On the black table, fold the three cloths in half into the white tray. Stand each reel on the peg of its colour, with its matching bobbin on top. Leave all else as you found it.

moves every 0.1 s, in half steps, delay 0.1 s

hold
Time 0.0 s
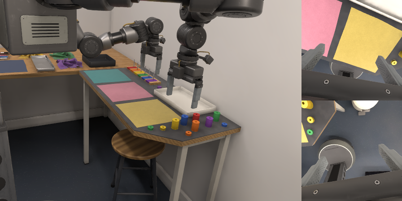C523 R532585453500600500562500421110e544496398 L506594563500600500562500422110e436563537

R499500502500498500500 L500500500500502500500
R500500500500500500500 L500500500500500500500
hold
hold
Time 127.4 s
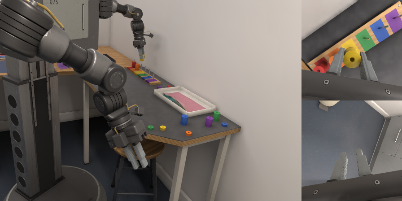C523 R502620405548585477577447464021e434523384 L495611687525597493471500404031e427527663

L500522500
L500518500
L500516500
L500518500
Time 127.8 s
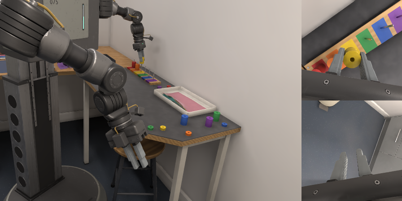C523 R502620405548585477577447464021e434523384 L495616687525597493471500404031e428529663

L500522500
L500528500
L500534500
L498538499
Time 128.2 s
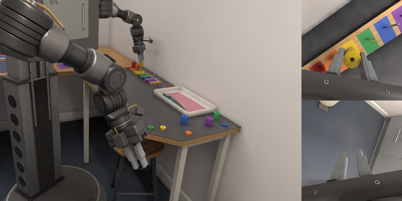C523 R502620405548585477577447464021e434523384 L495621687525597493471500404031e429532663

L500536500
L500534500
L500526500
L497516500
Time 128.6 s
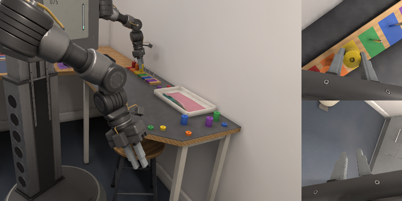C523 R502620405548585477577447464021e434523384 L495629687525597493471500404031e430537662

L498506499
hold
hold
hold
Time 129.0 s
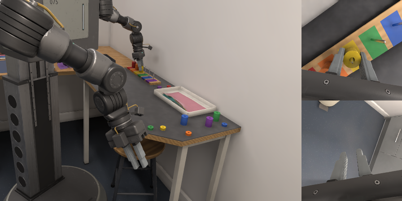C523 R502620405548585477577447464021e434523384 L495631687525597493471500404031e430538662

L500500500500500500510
L500500500500500500509
hold
hold
L500496500e496504499
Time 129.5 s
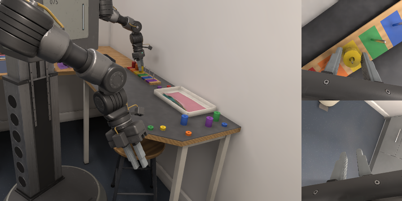C523 R502620405548585477577447464021e434523384 L495631687525597493471500404040e430538662

L500488500
L499478502
L500464500
L498456499
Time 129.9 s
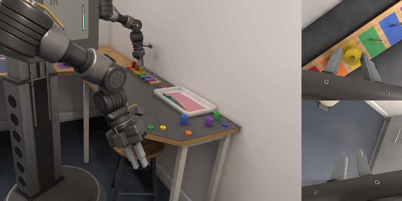C523 R502619405548585477577447464021e434523384 L495628687525597493471500404040e430538662

L498452499
L500456500
L501466498
L500480500
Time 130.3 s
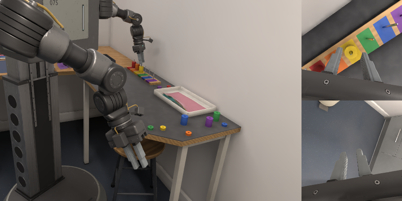C523 R502620405548585477577447464021e434523384 L495618687525597493471501404040e428532663

hold
hold
hold
L509498486
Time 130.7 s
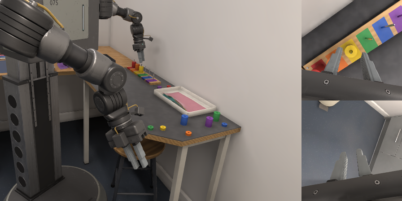C523 R502620405548585477577447464021e434523384 L495617687525597493471500404040e427530663

L516496469500500500504
L527492445
L537490424500502500507
L544490409e514512501
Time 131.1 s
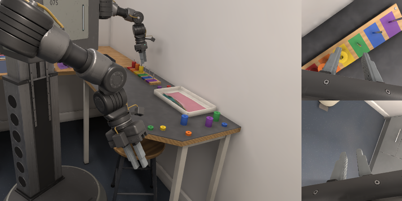C523 R502620405548585477577447464021e434523384 L500616679525597493471501404047e427530663

L548492405500502500500e524516502
L549494406e534516502
L549496406498502499500
L551498404497504500500
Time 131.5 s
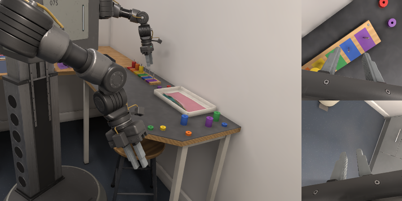C523 R502619405548585477577447464021e434523384 L510614659525597493470501405047e432533663

L551498407
L551500407500502500500e571506499
L549502406500502500500e580508494
L552502406e589504490
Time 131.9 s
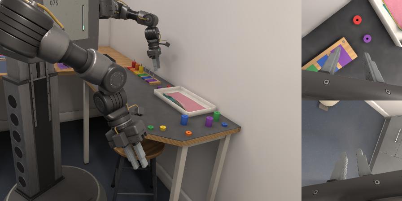C523 R502620405548585477577447464021e434523384 L521614638525597492468501405047e446534664

L554502407500504500500
L552502408
L552502408
L552502406497502500500
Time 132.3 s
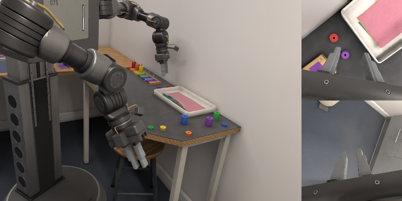C523 R502620405548585477577447464021e434523384 L533615619525597492467501406047e467533661

L554502407
L555502411500502500500
L555502411500504500500
L557502409
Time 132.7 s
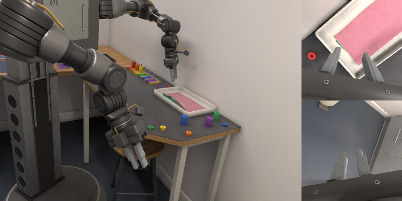C523 R502620405548585477577447464021e434523384 L545615599524597492465500406047e490528652

L558502411
Re500502500 L559502413500502500500e585480422
L559504413e579482417
L561502410500502497500e573484412
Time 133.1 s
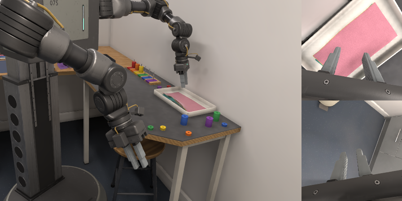C523 R502620405548585477577447464021e434523384 L558616580524597491464500407047e511524636

L560506412e565488409
L560506412500504500500e558494408
L561506413
L560508415
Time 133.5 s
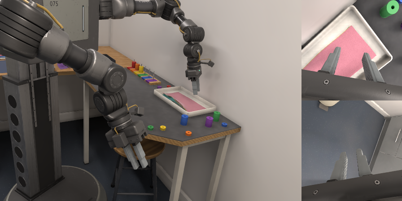C523 R502619405548585477577447464021e434523384 L571618561524597491462500407047e525522616

L560510415498502499500
L563512412
L562516416e528512394
L554522425501502498500
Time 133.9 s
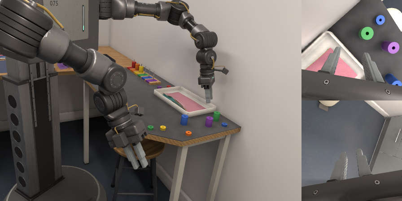C523 R502620405548585477577447464021e434523384 L585620543524597490461500408047e534524596

L543528442
L523536469
L509540492498500499500
L502542504
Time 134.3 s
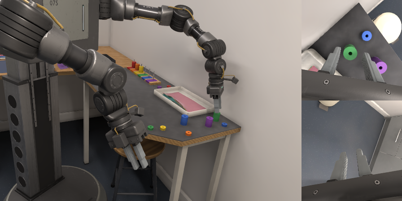C523 R502620405548585477577447464021e434523384 L593627532524597490460500408047e537529577

L500542503
L500532500
L498518499
L499508502
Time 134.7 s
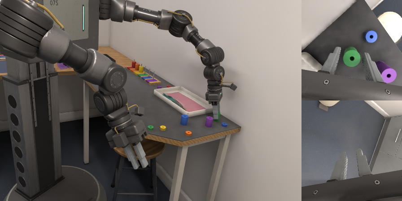C523 R502620405548585477577447464021e434523384 L593635533524597490460500408047e537535576

hold
hold
L500500500500500500478
hold
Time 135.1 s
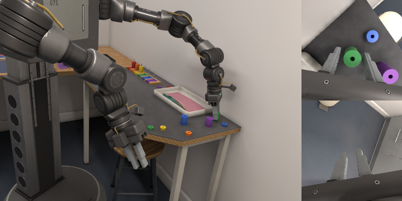C523 R502620405548585477577447464021e434523384 L593635533524597490460500408047e537536576

hold
hold
hold
hold
hold
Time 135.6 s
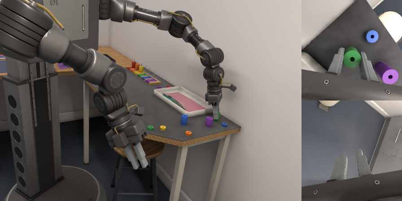C523 R502620405548585477577447464021e434523384 L593635533524597490460500408031e537536575

L500498500500500500490
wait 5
L500490500
L500476500
L498458499
L496446502e504462514
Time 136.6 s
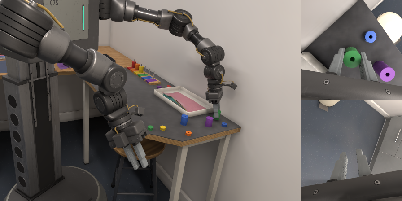C523 R502620405548585477577447464021e434523384 L593632533524597490460500408031e537534576

L490438512e499450530
L480440527
L463446548
L450454567500498500500
